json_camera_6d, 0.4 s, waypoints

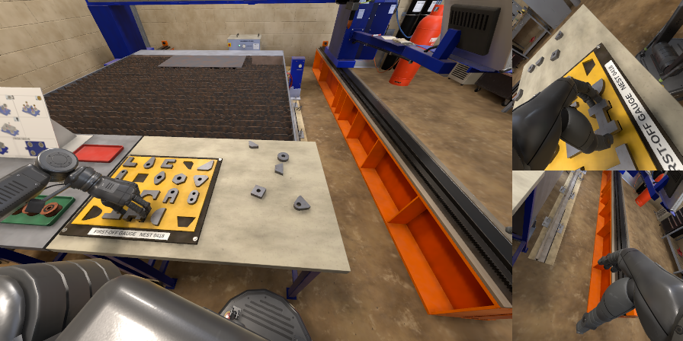R 491 157 295, 1 69 73, 34 -69 64, 96, tips 15 -12 123, 21 106 124, 4 106 125, -13 107 122, -28 104 102. L -397 136 555, 1 69 73, -100 -4 6, 55, tips 16 -11 124, 24 -81 125, 6 -81 125, -10 -42 56, -22 -42 51. Base. Head 20 45. Camera 1391, -1 -69 -73
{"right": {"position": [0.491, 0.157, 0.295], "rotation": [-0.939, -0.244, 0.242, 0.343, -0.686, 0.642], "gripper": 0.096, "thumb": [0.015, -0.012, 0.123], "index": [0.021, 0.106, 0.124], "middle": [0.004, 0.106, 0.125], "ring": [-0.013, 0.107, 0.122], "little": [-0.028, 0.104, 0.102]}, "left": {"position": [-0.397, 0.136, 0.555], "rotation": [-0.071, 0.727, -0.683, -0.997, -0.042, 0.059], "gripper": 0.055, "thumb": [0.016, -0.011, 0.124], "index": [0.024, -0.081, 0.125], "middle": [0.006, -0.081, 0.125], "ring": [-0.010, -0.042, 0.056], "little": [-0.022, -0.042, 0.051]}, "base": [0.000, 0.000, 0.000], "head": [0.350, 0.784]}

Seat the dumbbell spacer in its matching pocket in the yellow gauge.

{"right": {"position": [0.491, 0.157, 0.295], "rotation": [-0.939, -0.245, 0.241, 0.343, -0.685, 0.643], "gripper": 0.096, "thumb": [0.015, -0.012, 0.123], "index": [0.021, 0.106, 0.124], "middle": [0.004, 0.106, 0.125], "ring": [-0.013, 0.107, 0.122], "little": [-0.028, 0.104, 0.102]}, "left": {"position": [-0.395, 0.136, 0.556], "rotation": [-0.071, 0.727, -0.683, -0.997, -0.042, 0.059], "gripper": 0.041, "thumb": [0.016, -0.028, 0.122], "index": [0.023, -0.073, 0.125], "middle": [0.006, -0.072, 0.123], "ring": [-0.011, -0.043, 0.055], "little": [-0.022, -0.042, 0.051]}, "base": [0.000, 0.000, 0.000], "head": [0.350, 0.784]}
